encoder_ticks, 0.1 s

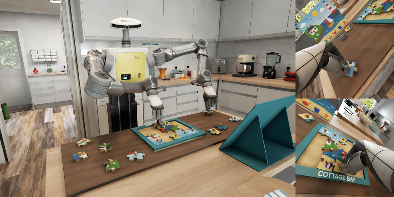R joints 72 27 -95 132 35 -109 135, 472 9 53, 3 1 -100, 96 -27 3, 0, tips 17 39 135, 17 63 136, 7 47 73, -10 44 65. L joints 74 103 -122 130 3 -18 85, 454 405 54, 0 0 -100, -94 34 0, 1, tips 16 -37 135, 17 -61 136, 7 -47 73, -11 -45 65. Torso joints 769. Base. Camera 1256 -472 412, -86 45 -24, 47 88 -3
2871,2360,971,3553,2451,803,3586,0,17,39,135,17,63,136,7,47,73,-10,44,65,2885,3219,656,3532,2079,1838,3017,1,16,-37,135,17,-61,136,7,-47,73,-11,-45,65,769,0,0,2048

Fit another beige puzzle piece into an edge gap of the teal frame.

2892,2362,958,3554,2467,818,3603,0,18,45,133,17,57,134,7,47,73,-10,44,65,2888,3220,654,3534,2084,1838,3013,0,17,-42,133,18,-54,134,7,-47,74,-11,-45,64,768,0,0,2048
